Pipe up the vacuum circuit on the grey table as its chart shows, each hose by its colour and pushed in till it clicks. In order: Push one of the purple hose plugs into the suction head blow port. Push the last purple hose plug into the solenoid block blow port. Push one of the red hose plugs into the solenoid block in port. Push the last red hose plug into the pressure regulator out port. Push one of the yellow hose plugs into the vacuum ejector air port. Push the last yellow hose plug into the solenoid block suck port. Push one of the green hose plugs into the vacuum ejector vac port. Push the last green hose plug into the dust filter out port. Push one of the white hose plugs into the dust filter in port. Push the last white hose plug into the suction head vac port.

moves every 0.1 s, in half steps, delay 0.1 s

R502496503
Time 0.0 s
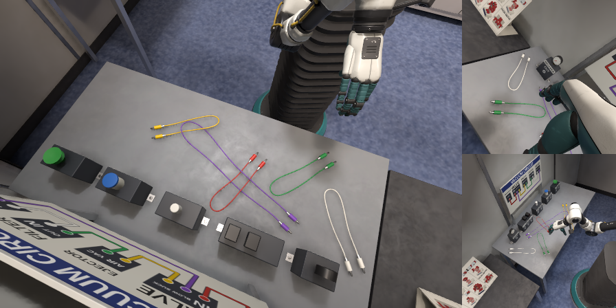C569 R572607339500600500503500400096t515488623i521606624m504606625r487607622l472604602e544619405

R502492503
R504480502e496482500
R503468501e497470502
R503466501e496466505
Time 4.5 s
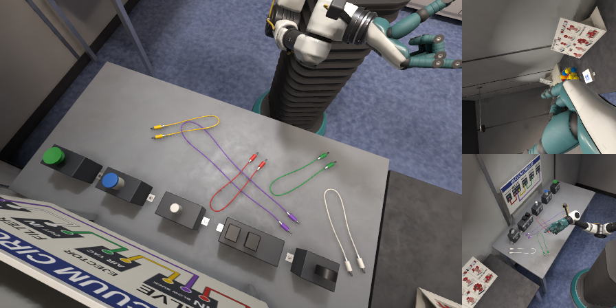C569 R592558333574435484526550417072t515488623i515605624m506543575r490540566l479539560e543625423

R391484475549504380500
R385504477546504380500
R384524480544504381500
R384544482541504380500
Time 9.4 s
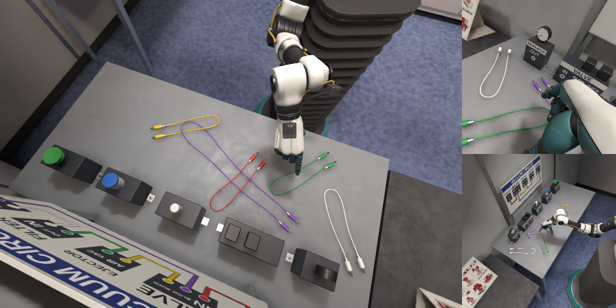C569 R549643308534594496487500401072t515488623i515606624m506543575r490540566l479539560e544626411

B546502502
B547501503
B544501502
B541501502
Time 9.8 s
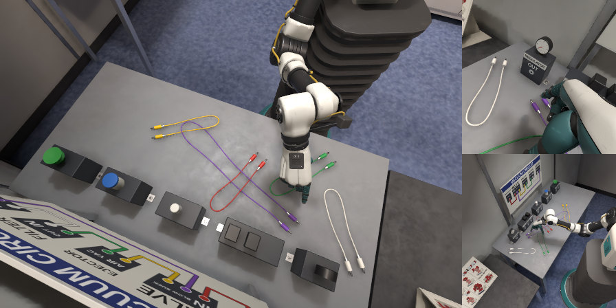C569 R551643288534594496488500401072t515488623i515606624m506543575r490540566l479539560e545626392

B536501502
B530501502
B523501501
B514501500
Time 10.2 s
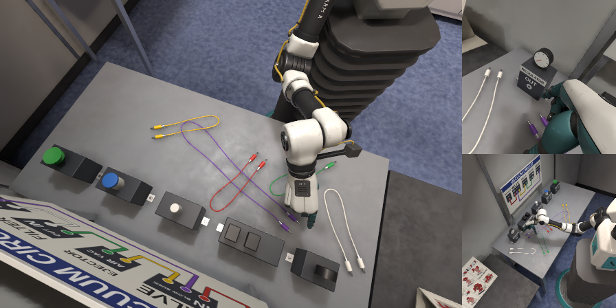C569 R553643273534594496488500401072t515488623i515606624m506543575r490540566l479539560e546626376

hold
hold
R500496504500502500500t500501500i500499500 B500500500
R497504499500514500500t500512501i500489501
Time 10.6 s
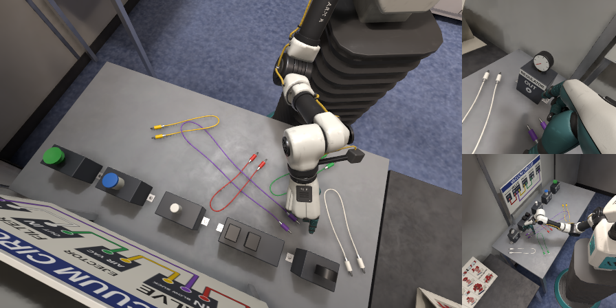C569 R553643272534594496488500401072t515488623i515605624m506543575r490540566l479539560e547626373

R493514493500528500500t500511501i500488501
R489526493500544500500t500513499i500485495
R483530496500558500500t500511494i500486488
R479534497500566500500t500513486i500486483
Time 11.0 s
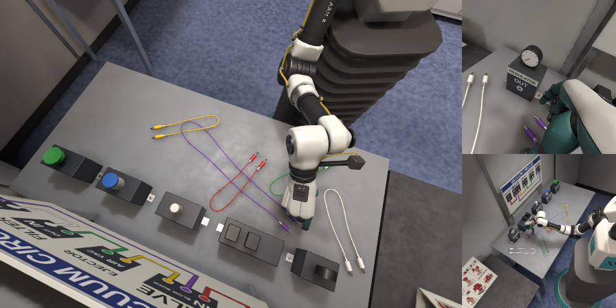C569 R551646270533594489467500406049t515502624i516588622m506543575r490540566l479539560e550628374

R479534497498568501500t501512485i501489488
R479536497499570503500t501511488i501490494
R481536496501570502500t501508496i500501500
R480536494500570500500t500511496i501492497m500500498r500500499l500501498
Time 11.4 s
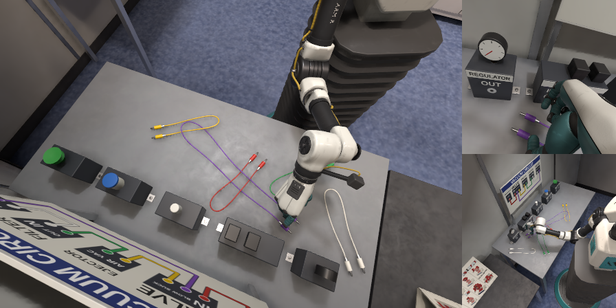C569 R546654269524594476429500430026t516517608i516573608m506543575r490540566l479539560e561630375

R480536494498568501500t500505499i500496500m501500500r499500500l500501500
R481534493499564503500t500502499
R485528495501556502500i500500501m500500501l500500501
R488520496500544500500t501501500
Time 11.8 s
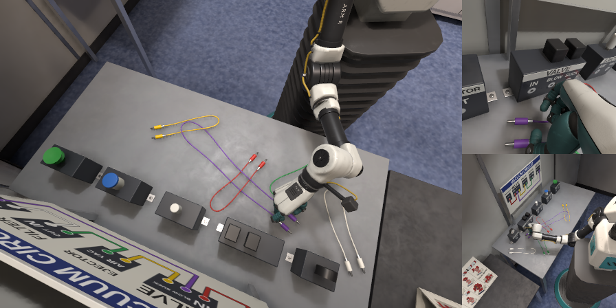C569 R541661267511594468406500467018t516524606i517569608m507543574r490540566l479540560e569628371

R493514500500530500500t501506498i502491497m500500498r500500498l500500498
R497504499498516501500t500501500i500499500m500501500r501500500l500499500
R499500503i500502501m500500501
R501496502500502500500m500500501r500500501
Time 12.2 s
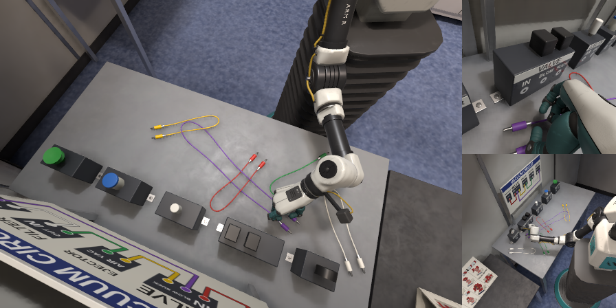C569 R540664266505594466401500485013t517527606i518566607m506544574r490540565l478539559e571626367

hold
hold
R504512488500502500500t500499500
R506528475
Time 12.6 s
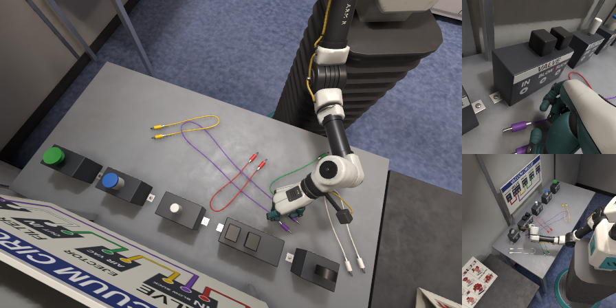C569 R540664266505594466401500485017t517525606i517570608m506544574r490540566l478538560e571626366

R509542469501504502500
R506544472501504502500
R506540482
R503530493
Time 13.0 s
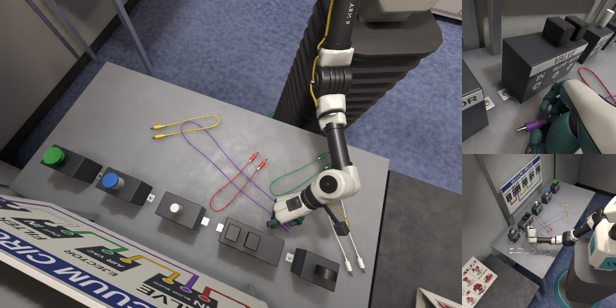C569 R541673260504594467401500488017t517524606i517570608m506544574r490540566l478538560e572622360

R502520499
R501512502
R501506502
Ri499500500
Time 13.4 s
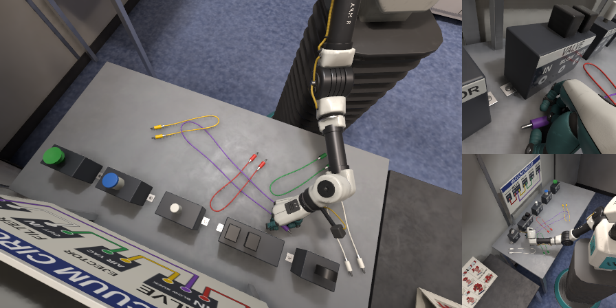C569 R541677259504594466401500488017t517524606i518569608m506544574r490540566l478538560e572621358

hold
hold
R502502503t500500501
hold
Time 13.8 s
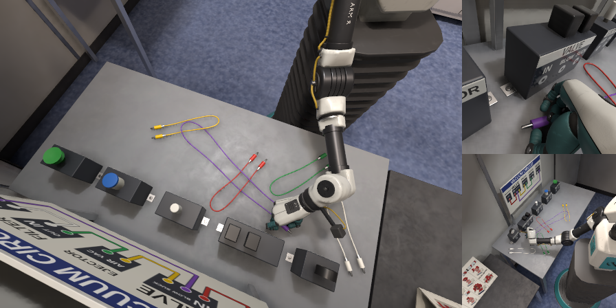C569 R541677259504594466401500488017t517524606i517569608m506544574r490540566l478538560e572621358

Rt501505500i501495500
hold
hold
Ri500495500
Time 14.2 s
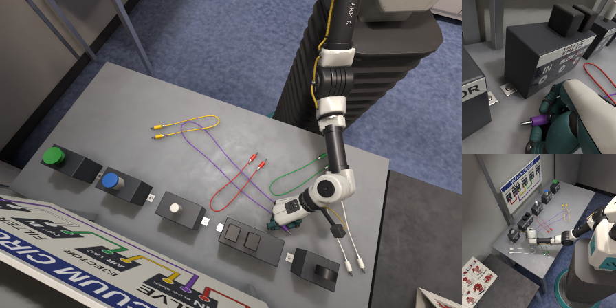C569 R541677259504594466401500488012t518528606i518565607m506544574r490540566l478538560e572621358

hold
Rt499502501i500495501
Rt499503501i500496501
Rt500504500i501495500
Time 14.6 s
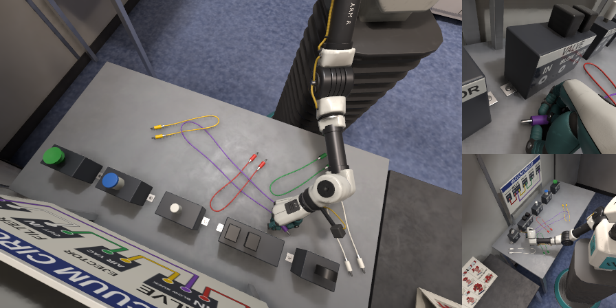C569 R541677259504594466401500488008t518530606i518561608m506544574r490540566l478538560e572621358

Rt500502500i500499500
Rt500503498i501496497m500500499r500500499l500501499
Rt500508496i501492495m500500497r500500497l501500497
Rt501512494i502488493l501501497
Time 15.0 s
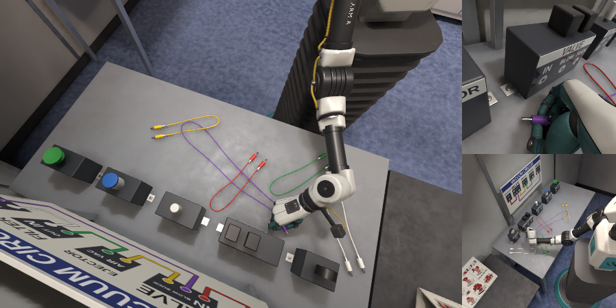C569 R541677259504594466401500488004t518532606i518559607m506544574r490540566l478539559e572621358

R502496503m500500497r500500497
R502486503t500512495i502488495m500500497r500500497l501501497
R502470503t500510496i502489496m500500497
R501450502t500506498i501493498m500500497r500500497l500500498
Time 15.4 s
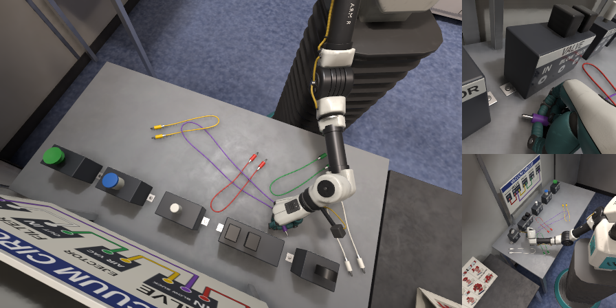C569 R541676259504594466401500488002t518534606i518557607m507544570r490540562l479540555e572621358

R498428504501502497500t500504498i501495498m500500497r500501497l500500498
R490404511500502493500i501494497m500500497l500500498
R482382516500504488500t500505497i501493496m500500497r500501497l500501498
R477374519499504487500t500506496i502492495m500500497l500501498
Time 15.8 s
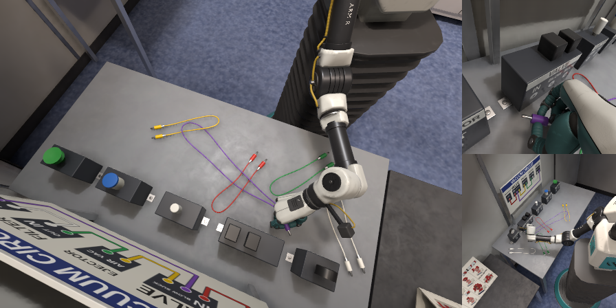C569 R539661260506594466401503489002t518533606i518558608m507544566r490541558l479540553e571622359

R473370521500504486500t500508496i502491495m500501498r500501498
R470372524502504485500t500509495i502490494l500501499
R461378532501506483500t501510495i502488493m500501499r499501499
R443400545498510482500t501511494i502487492r499502499
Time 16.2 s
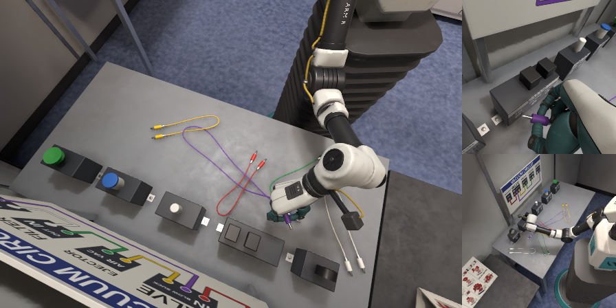C569 R534637264515593466401513492002t518534606i518557608m507545563r490542556l478541551e566621357

R425428561497514483500
R407460574496516486500
R400486581497516492500
R398498582496518498500t501510495i497490494
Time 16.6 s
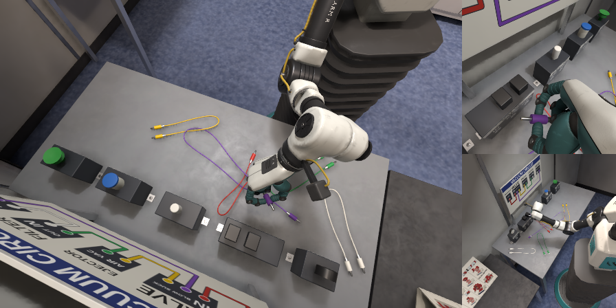C569 R519626276521590462403523501002t518534606i524556608m507545563r490543556l478542551e548620360

R404500577496518500500t501506497i496493496
R414504570496516505500t501504498i497495497
R430504558499512506500
R449498543500508504500
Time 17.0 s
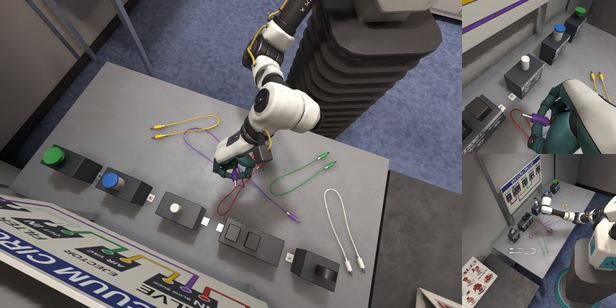C569 R500627290515589457403522511003t519534606i518558608m507545563r490543556l478542551e523617377

R469490526499506503500
R487492513
hold
R502496499
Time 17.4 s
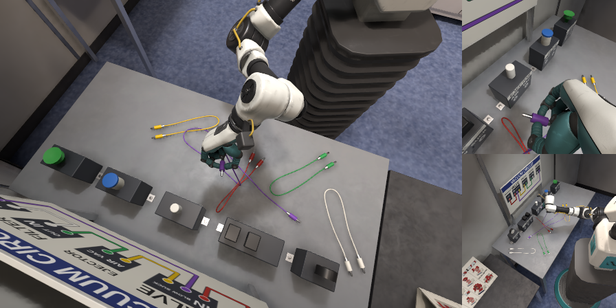C569 R494627294512589456403521514003t519534606i518558608m507545563r490543556l478542551e512611386

hold
hold
hold
B499499500
B498495500
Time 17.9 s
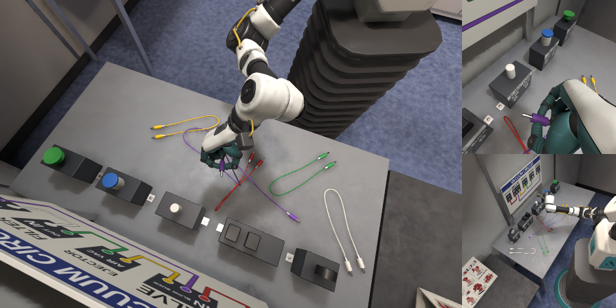C569 R493626294512589457403520514003t519534606i518558608m507545563r490543556l478542551e512611386

B497491500
B495486500
B494482500
B492477500
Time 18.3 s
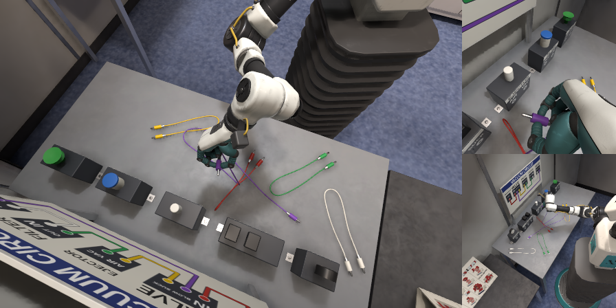C569 R490626295512589457403520514003t519534606i518558608m507545563r490543556l478542551e508611387

B491474500
B489470500
B488467500
B487465500
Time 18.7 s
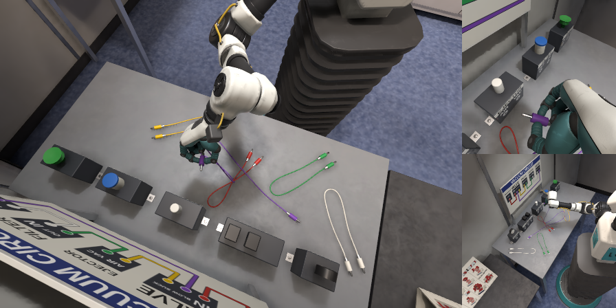C569 R479626298512589457403520514003t519534606i518558608m507545563r490543556l478542551e497611391

B487462500
B486461500
B485459500
B485458501
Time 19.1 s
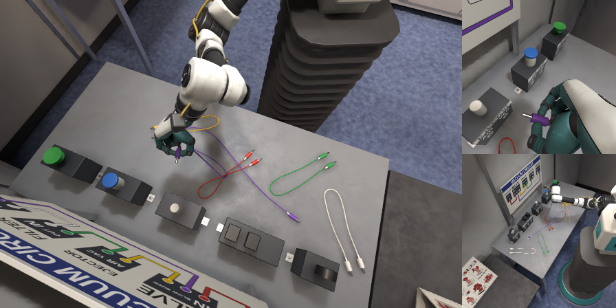C569 R463626303512589457403520514003t519534606i518558608m507545563r490543556l478542551e481611395

B485458501
B485458500
B485458500
B485459500
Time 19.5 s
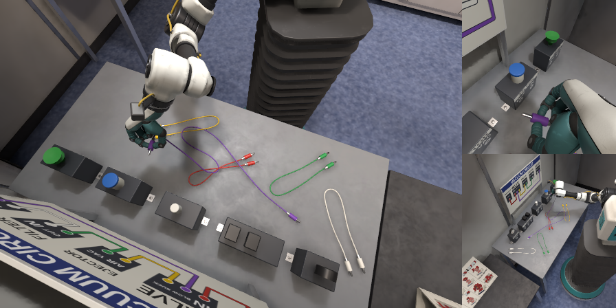C569 R445626309513589457403520514003t519534606i518558608m507545563r490543556l478542551e463611401

B486460500
B487462500
B487464500
B488467500
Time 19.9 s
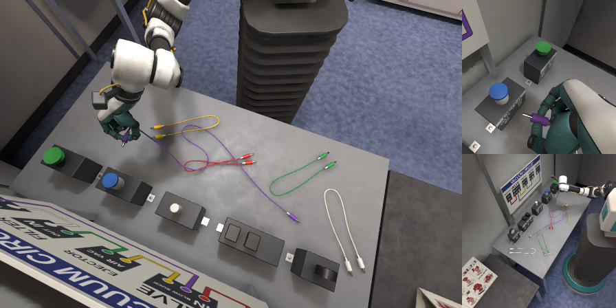C569 R428626314513589456403521514003t519534606i518558608m507545563r490543556l478542551e446611406

B490471500
B491474500
B492478500
B493483500
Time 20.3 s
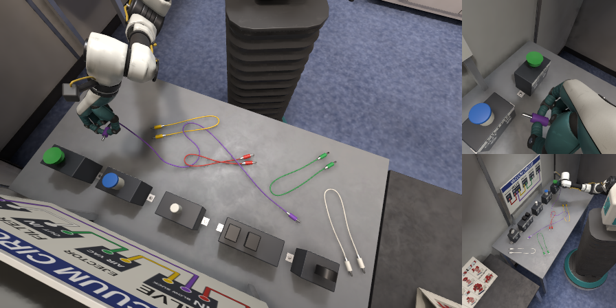C569 R414626318513589456403521514003t519534606i518558608m507545563r490543556l478542551e433611410

B495487500
B497490500
hold
hold
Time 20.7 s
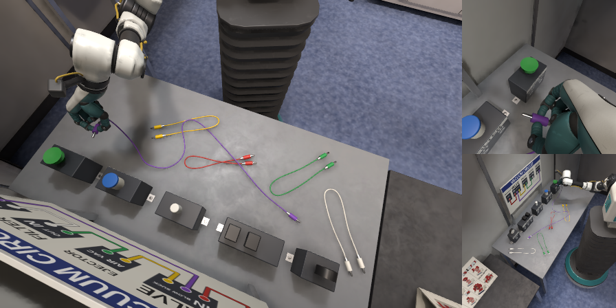C569 R408626320513589456403521514003t519534606i518558608m507545563r490543556l478542551e427611412

hold
hold
hold
hold
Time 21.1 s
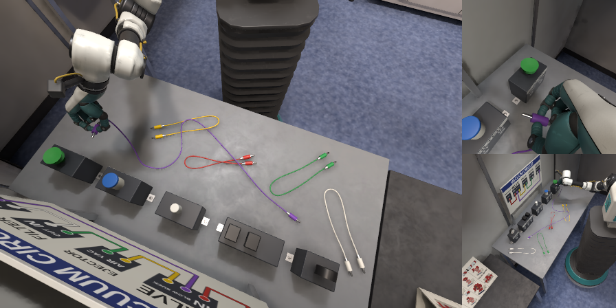C569 R409626320512589457403520514003t519534606i518558608m507545563r490543556l478542551e426611412

hold
hold
hold
hold
